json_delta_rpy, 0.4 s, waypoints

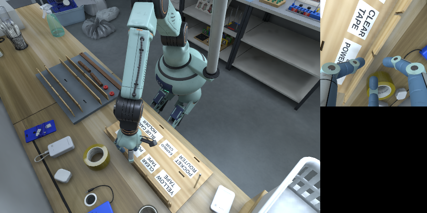R 474 284 103, 15 -1 -99, 99 0 15, 39, tips 0 -27 146, 24 14 146, -24 14 146. Base. Camera 604 620 810, -41 -47 -78, -75 66 0

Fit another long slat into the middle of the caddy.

{"arm": {"position": {"x": -1.3, "y": -145.2, "z": 4.4}, "rotation": {"roll": -0.1, "pitch": -0.5, "yaw": 0.5}, "grip": 0.27, "thumb": {"thumb_x": 0.0, "thumb_y": 0.4, "thumb_z": 0.5}, "index": {"index_x": -0.4, "index_y": -0.3, "index_z": -0.1}, "middle": {"middle_x": 0.3, "middle_y": -0.3, "middle_z": -0.1}}, "base": {"forward": -0.2, "left": -0.2, "turn_left": 0.0}}
